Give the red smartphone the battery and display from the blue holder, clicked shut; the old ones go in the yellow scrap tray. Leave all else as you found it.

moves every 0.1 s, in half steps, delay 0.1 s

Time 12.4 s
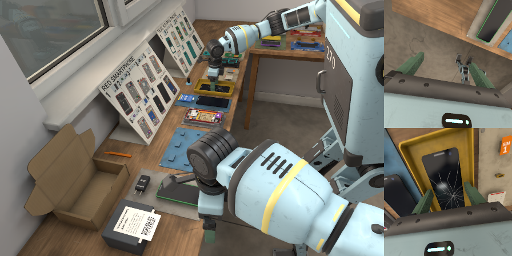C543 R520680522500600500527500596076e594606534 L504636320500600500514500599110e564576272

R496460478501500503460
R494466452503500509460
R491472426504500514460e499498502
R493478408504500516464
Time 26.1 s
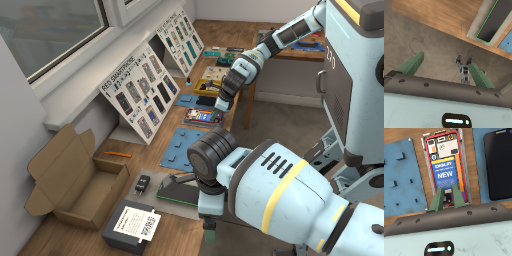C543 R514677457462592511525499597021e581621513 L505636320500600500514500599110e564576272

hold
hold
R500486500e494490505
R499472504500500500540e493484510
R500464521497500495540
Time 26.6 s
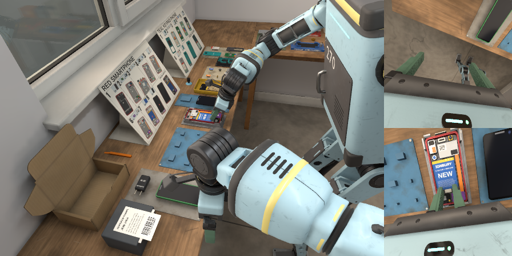C543 R514675457462592511525499597023e580621513 L504636320500600500514500599110e564576272

R504466541496502486540
R506472569493502477537
R509486586490502470500
R508498595491502468500
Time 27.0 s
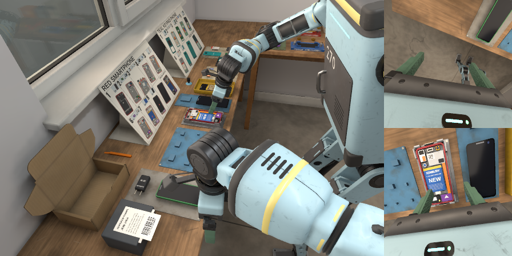C543 R515668468474596507526500597080e581615519 L504636320500600500514500599110e564576272

R509506593490502470500
R509514580491502474500
R506520563494502479500
R504522541498502487500
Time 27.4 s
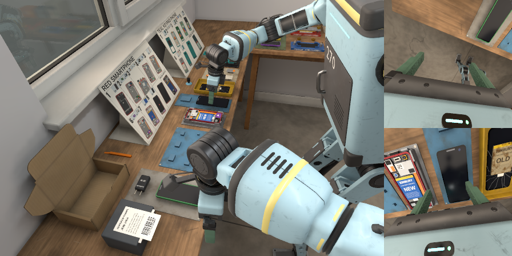C543 R516670486495600501527501596081e584610526 L504636320500600500514500599110e564576272

R502520521500500494500
R501516509499500496500
R501510503
R500506500
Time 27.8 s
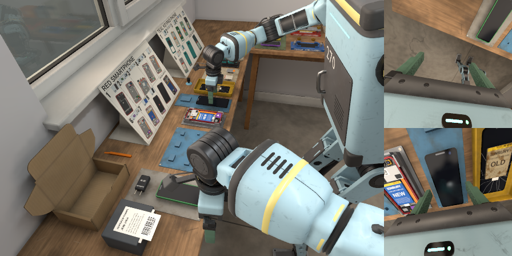C543 R516674491501600500527500596081e584610526 L504636320500600500514500599110e564576272

R500502500
hold
hold
hold
R500512500
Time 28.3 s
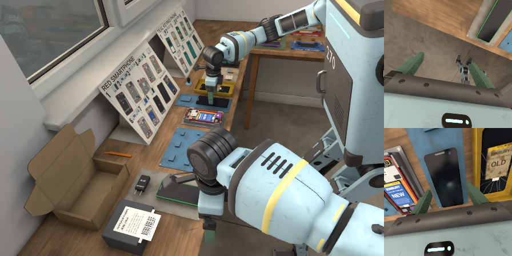C543 R516675491500600500527500596081e584610526 L504636320500600500514500599110e564576272

R498524499501500503500
R498526499e499504497
R500518500
R499510502
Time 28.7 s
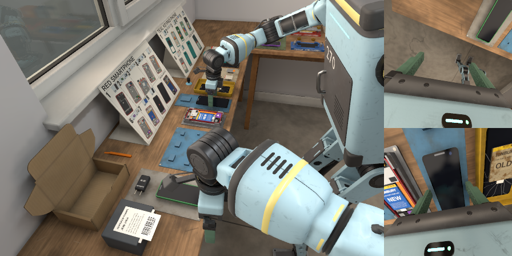C543 R516679491499600500527500596081e584611525 L504636320500600500514500599110e564576272

R500508500
hold
hold
R500500500500500500478
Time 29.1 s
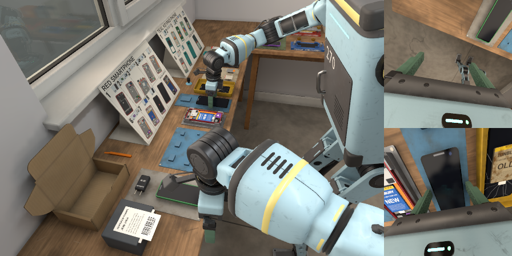C543 R516680491499600500527500596081e584611525 L504636320500600500514500599110e564576272

hold
hold
hold
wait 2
R499484497
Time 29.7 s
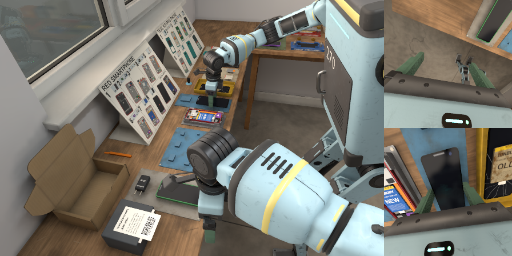C543 R516680491499600500527500596070e584611525 L504636320500600500514500599110e564576272

R495470490
R485460468
R473462444
R463468422
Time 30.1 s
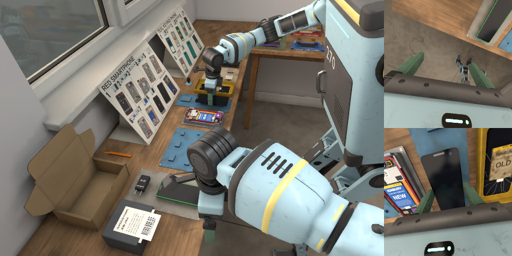C543 R515675488499600500527500596070e582610525 L505636320500600500514500599110e564576272

R460478414
R460492419502500501500
R467502431501500503500
R477512451e474502463
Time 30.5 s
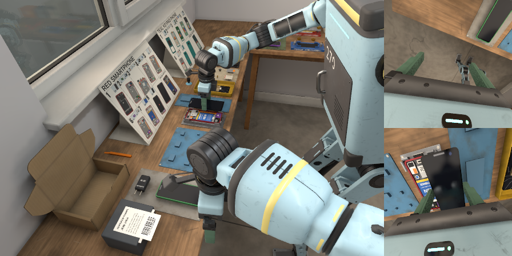C543 R507670470500600501527499596070e571612513 L504636320500600500514500599110e564576272

R485514472
R493514487
R499512496
hold
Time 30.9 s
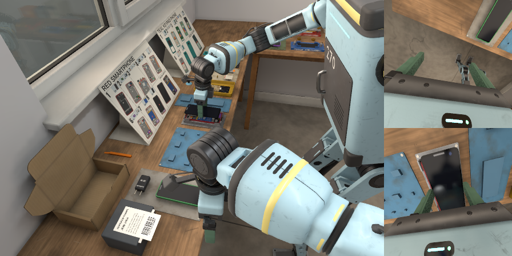C543 R504673463499600501527500596070e567612507 L504636320500600500514500599110e564576272

hold
R500500500
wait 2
R504504493
R506510487
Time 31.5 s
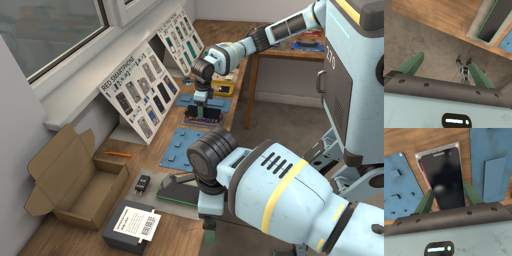C543 R504674463499600501527500596070e567613507 L504636320500600500514500599110e564576272

R506512487
R502510492
R501508496498500499500
R500506500
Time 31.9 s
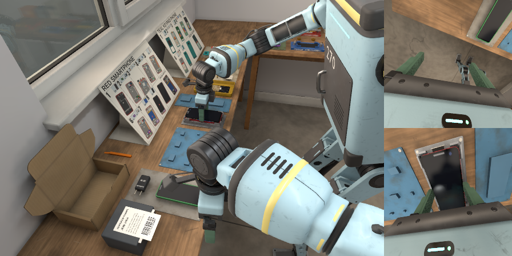C543 R505676460499600500527500596070e568614506 L504636320500600500514500599110e564576272

R500504500
R500502500501500498510
R500502500501500498507
hold
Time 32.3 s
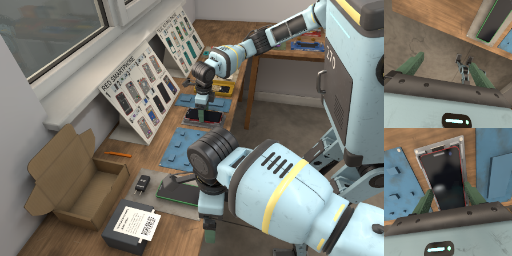C543 R505677461500600500527500596080e568614505 L505636320500600500514500599110e564576272

hold
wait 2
R500494500
R500488500500500500471
R500488500
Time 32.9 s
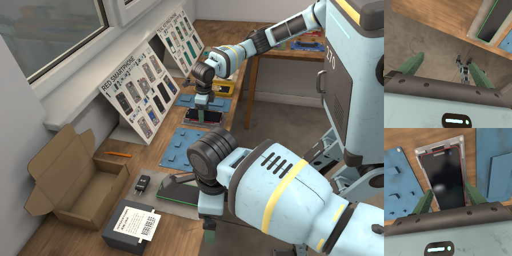C543 R505676461500600500527500596077e567614505 L504636320500600500514500599110e564576272

R500492500
hold
R500500500
R500506500
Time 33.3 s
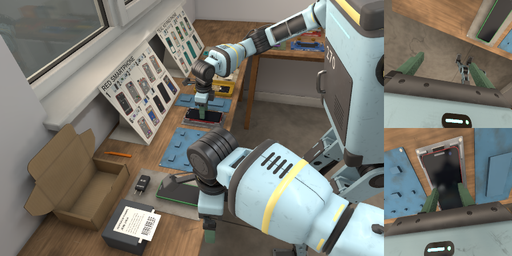C543 R505674461500600500527500596048e567613506 L504636320500600500514500599110e564576272

R500510500
R500512500
R500512500
R500516500
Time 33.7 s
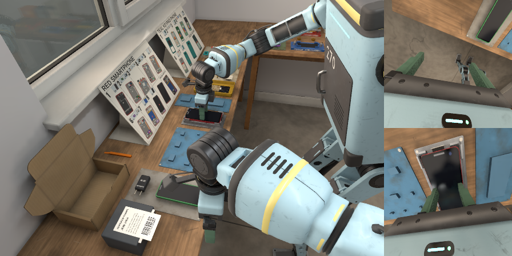C543 R505676461500600500527500596047e567614505 L505636320500600500514500599110e564576272

R500522500
R500526500
R502530501
R500530500
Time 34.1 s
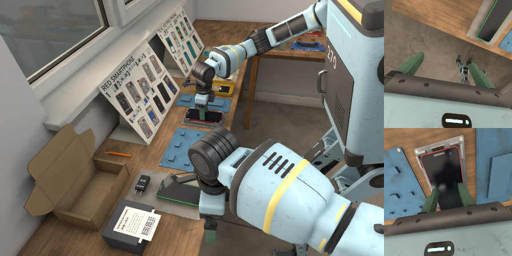C543 R505676461500600499527501596047e568614505 L505636320500600500514500599110e564576272

hold
L496500501
hold
R500526500
R500512500
R503488499
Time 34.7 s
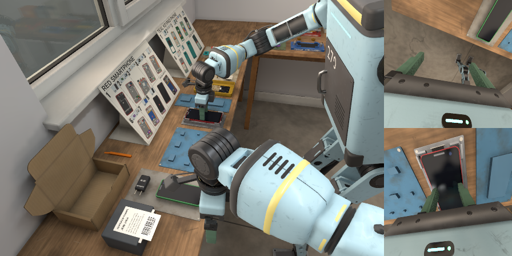C543 R505676461500600499527501596047e567614505 L505636320500600500514500599110e564576272

R510450495
R521414492500500500540e498472527 L500496500500500500500
R540404487500500500540e503470532
R553412483500500500540
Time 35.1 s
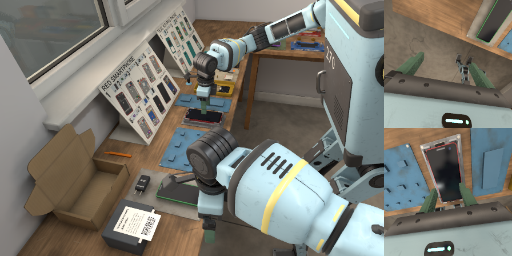C543 R508664460500600499527501596060e567612508 L504635320500600500514500599110e564576272

R556426482500500500540 L500504500
R551440484499500497528e504480522
R539460489e498476520
R523476493e498480514
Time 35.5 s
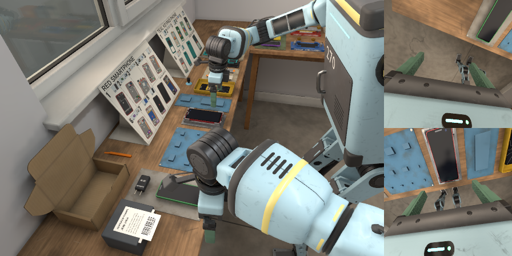C543 R520648456499600499527501596110e569606515 L505636320500600500514500599110e564576272

R511492497e500490506
R504498499
R502502501500500500500
hold
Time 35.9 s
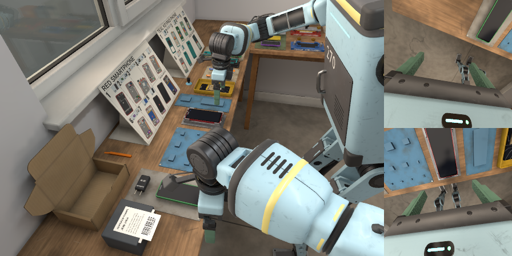C543 R521647456500600499527501596110e569605516 L505636320500600500514500599110e564576272

hold
hold
hold
hold
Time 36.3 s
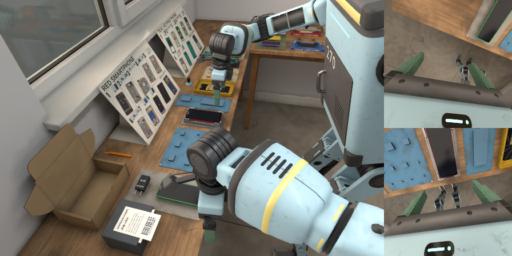C543 R521646456500600499527501596110e569605516 L505636320500600500514500599110e564576272

hold
hold
hold
hold
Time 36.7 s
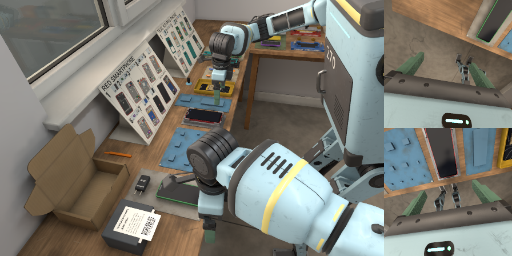C543 R521647456500600499527501596110e569605516 L505636320500600500514500599110e564576272

done
